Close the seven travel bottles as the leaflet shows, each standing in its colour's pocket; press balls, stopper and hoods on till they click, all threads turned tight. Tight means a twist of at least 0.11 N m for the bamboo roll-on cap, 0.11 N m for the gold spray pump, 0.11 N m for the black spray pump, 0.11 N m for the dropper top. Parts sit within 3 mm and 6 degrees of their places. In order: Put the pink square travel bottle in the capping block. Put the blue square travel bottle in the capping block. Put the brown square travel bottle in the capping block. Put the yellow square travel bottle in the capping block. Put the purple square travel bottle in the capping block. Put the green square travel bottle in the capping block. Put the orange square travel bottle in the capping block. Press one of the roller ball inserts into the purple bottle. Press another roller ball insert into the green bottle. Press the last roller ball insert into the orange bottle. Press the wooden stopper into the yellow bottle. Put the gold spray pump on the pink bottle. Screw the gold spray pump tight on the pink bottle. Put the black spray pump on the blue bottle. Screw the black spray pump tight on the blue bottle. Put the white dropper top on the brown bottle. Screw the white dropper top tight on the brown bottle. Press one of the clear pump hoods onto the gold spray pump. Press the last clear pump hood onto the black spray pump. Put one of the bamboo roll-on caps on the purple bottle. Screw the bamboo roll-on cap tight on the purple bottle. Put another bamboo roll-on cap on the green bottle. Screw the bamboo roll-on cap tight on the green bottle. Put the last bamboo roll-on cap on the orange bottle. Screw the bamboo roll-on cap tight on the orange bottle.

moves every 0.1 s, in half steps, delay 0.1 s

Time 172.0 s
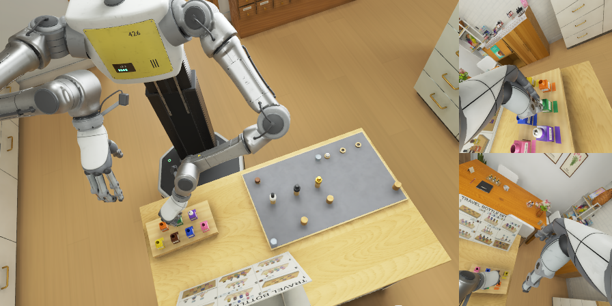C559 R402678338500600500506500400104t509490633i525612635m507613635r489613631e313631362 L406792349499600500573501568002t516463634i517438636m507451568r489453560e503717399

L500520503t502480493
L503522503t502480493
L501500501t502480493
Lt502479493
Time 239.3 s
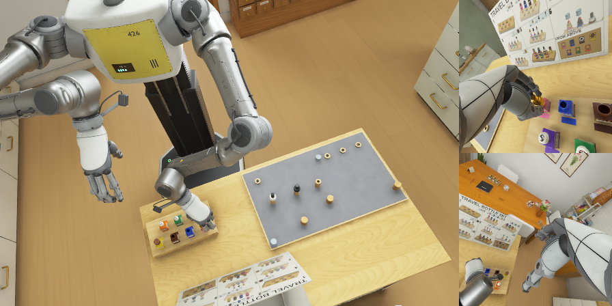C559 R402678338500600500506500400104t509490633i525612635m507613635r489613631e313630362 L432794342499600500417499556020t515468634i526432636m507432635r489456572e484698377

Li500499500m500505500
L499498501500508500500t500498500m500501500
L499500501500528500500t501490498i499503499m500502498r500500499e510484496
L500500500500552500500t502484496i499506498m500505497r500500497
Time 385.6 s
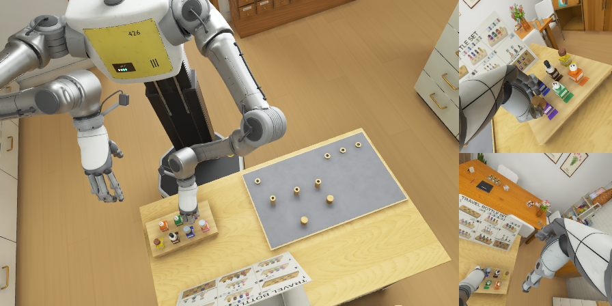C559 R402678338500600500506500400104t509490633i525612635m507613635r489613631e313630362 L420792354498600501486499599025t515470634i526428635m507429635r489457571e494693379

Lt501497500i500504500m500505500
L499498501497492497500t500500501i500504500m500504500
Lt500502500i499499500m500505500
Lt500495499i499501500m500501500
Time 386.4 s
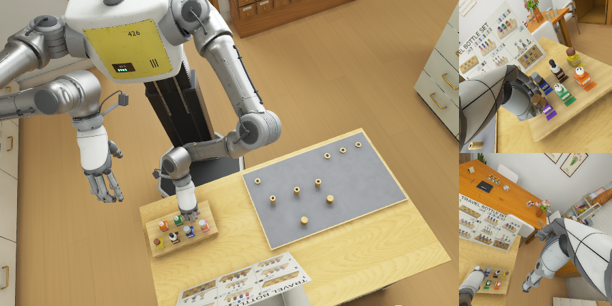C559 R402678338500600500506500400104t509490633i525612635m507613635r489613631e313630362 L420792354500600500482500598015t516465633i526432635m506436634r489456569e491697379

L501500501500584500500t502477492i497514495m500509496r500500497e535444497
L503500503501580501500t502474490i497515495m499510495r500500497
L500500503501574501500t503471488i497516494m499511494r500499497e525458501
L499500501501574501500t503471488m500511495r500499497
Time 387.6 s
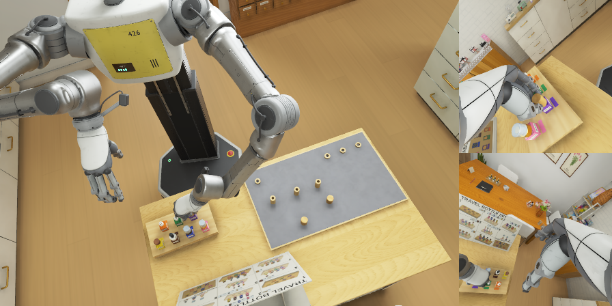C559 R402678338500600500506500400104t509490633i525612635m507613635r489613631e313630362 L420792353500600500599500514014t516464633i526431635m507437634r489453560e503683381

L498500504501572501500t502472489
L498500504501572499500t502472489m499509496
L500502506501572499500t502472489
L498502504501574499500t502472488i497522492m500508497
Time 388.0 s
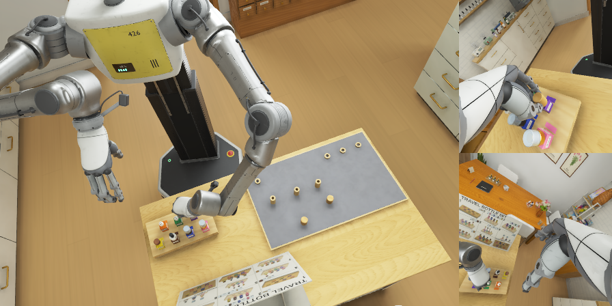C559 R402678338500600500505500400104t509490633i525612635m507613635r489613631e313630362 L420792353499600500593500464011t516463633i526430635m506442632r488453560e498687379

L500502506501562499500t502472489i497524492m500503500
L500500506500546497500t501472488m500501500
L500502506500526497500t501474489i496522492m500504497
Lt501475489
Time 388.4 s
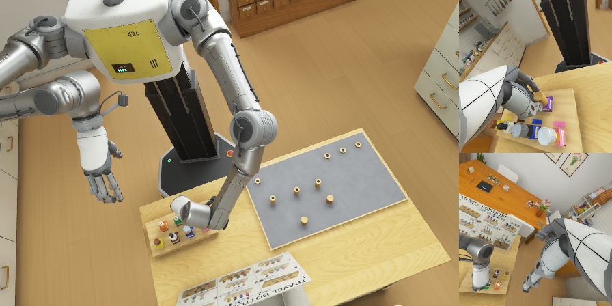C559 R402678338500600500505500400104t509490633i525612635m507613635r489613631e313630362 L419792353499600500573501431007t517461633i527430636m506445631r488453560e488688374

Lt501476490i496523492
Lt501476490m500501500
L503502506t501475490
Lt501475490
Lt501476490i496521492
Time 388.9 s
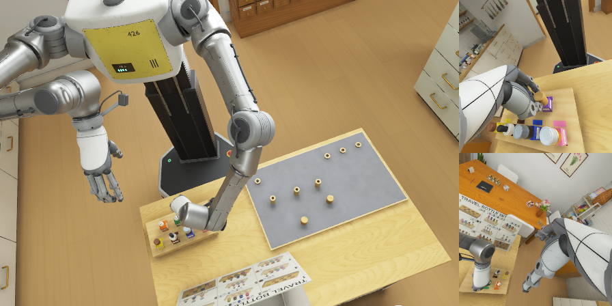C559 R402678338500600500506500400104t509490633i525612635m507613635r489613631e313630362 L419792353500600500571500430005t517461633i526430636m506449629r488453560e486687373

L501498504t500488496i498510497
L500492503t500500499i501500500
L499492501t500501500i501500500m500499500
L499492501i501500500
L499490501t500500499i500500499m500498500
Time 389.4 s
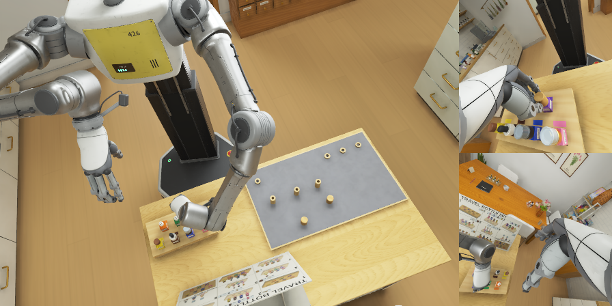C559 R402678338500600500506500400104t509490633i525612635m507613635r489613631e313630362 L419792353500600500571500430008t516463633i527428636m506449629r488453560e486687373

L501486501t500501500i500499500m500498501
L501474501t499504500i499495500m501493502r500501501
L500462503t498509501i499492499m501483504r500502505
L517456503500494500500t498509501i499494499m500481505r500501505
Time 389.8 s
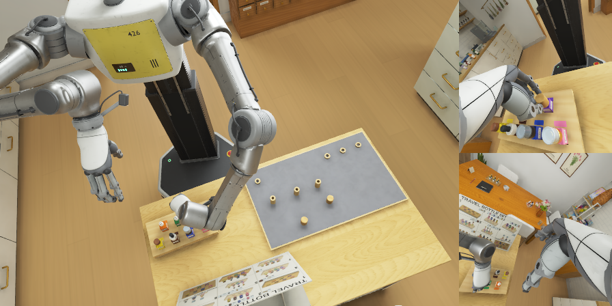C559 R402678338500600500506500400104t509490633i525612635m507613635r489613631e313630362 L420789353500600500571500430014t516465633i527426636m507445630r488453560e487685373

L545460507500484500500i500499500m500486504r501501506
L575472509500474500500i500502500r501501505
L596486511501468501500i500504500m500497501r500501505
L609498513501464501500r500501503
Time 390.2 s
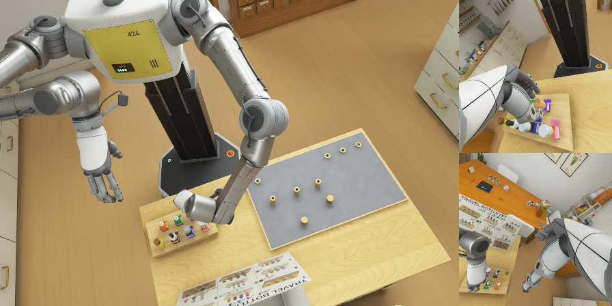C559 R402678338500600500506500400104t509490633i525612635m507613635r489613631e313630362 L428781354501600500578499437034t515474634i526422636m507426635r489455568e497677376

L611504513500462500500r500501502
L609508513500464500500
L607508512500464500500
L607508512500462500500
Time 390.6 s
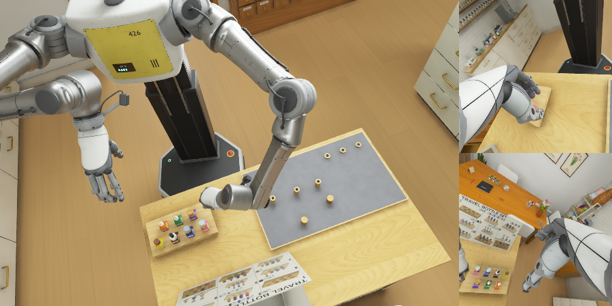C559 R402678338500600500506500400104t509490633i525612635m507613635r489613631e313630362 L450782356500600500592500460034t514475634i526425635m507425635r489457571e516676389

L607508512500462500500
L609508513500464500500
L609508513499464499500
L607508512499462499500
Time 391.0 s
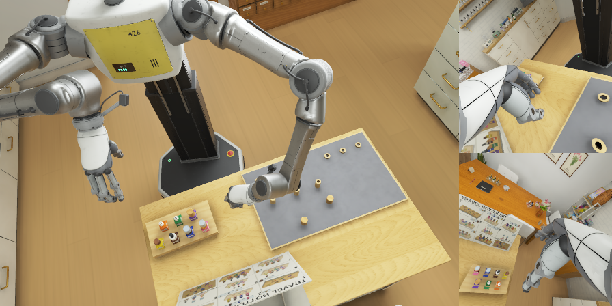C559 R402678338500600500506500400104t509490633i525612635m507613635r489613631e313630362 L473784358499600501599501485034t514475634i526425635m507425635r489457571e530675405

L606508513500462500500
L606508513500462500500
L607506512499464499500
L607506512499464499500
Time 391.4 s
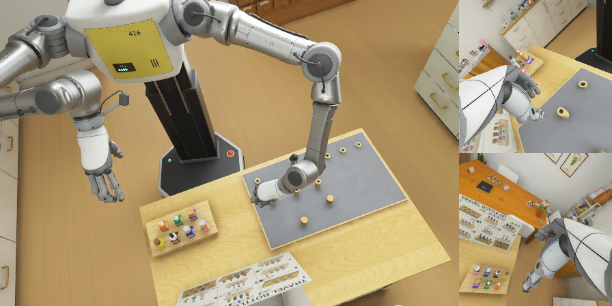C559 R402678338500600500506500400104t509490633i525612635m507613635r489613631e313630362 L496786360499600501599501513034t514475634i526425635m507425635r489457571e538675419

L607508512499464499500e516504540
L607508515499462499500
L607506512499462499500
L606508513499462499500
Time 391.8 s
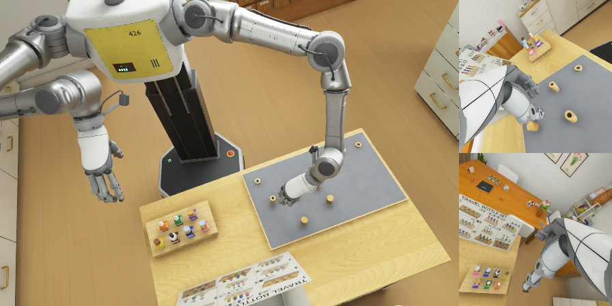C559 R402678338500600500506500400104t509490633i525612635m507613635r489613631e313631362 L519787362499600500592501538034t514475634i526425635m507425635r489457571e542676429

L606510513499464499500
L597514513499466499500
L586518510501470499500
L565522508501476499500
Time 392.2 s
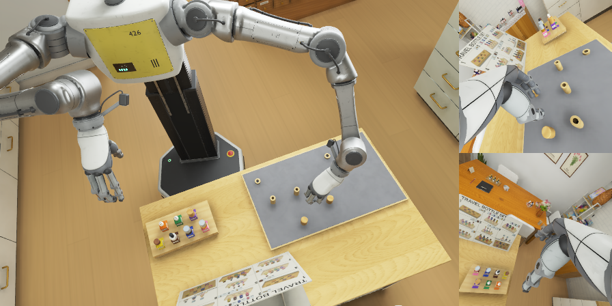C559 R402678338500600500506500400104t509490633i525612635m507613635r489613631e313631362 L541790365499600500579501561034t514475634i526425635m507425635r489457571e543679435

L547524506499482499500
L527524505499488499500
L511518503
L501510501
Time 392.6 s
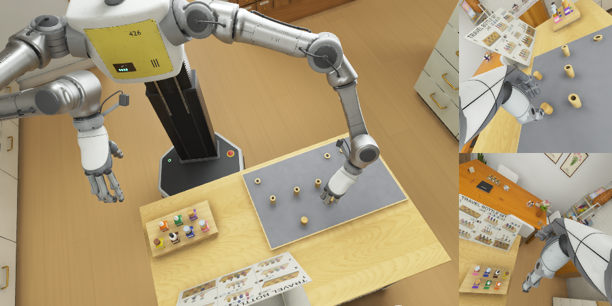C559 R402678338500600500506500400104t509490633i525612635m507613635r489613631e313631362 L552795366499600500570501571034t514475634i526425635m507425635r489457571e542685436

hold
L496498501
hold
hold
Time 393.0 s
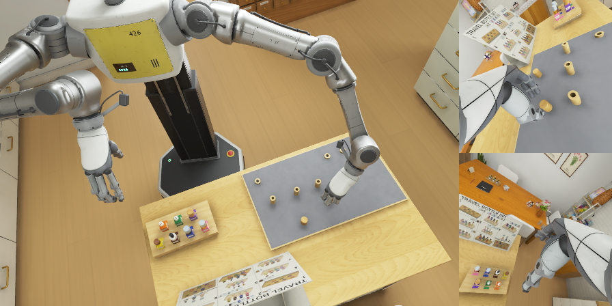C559 R402678338500600500506500400104t509490633i525612635m507613635r489613631e313631362 L553797366499600500570500572034t514475634i526425635m507425635r489457571e542687435

hold
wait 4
L496510504
L496524504
L494536503500498500500
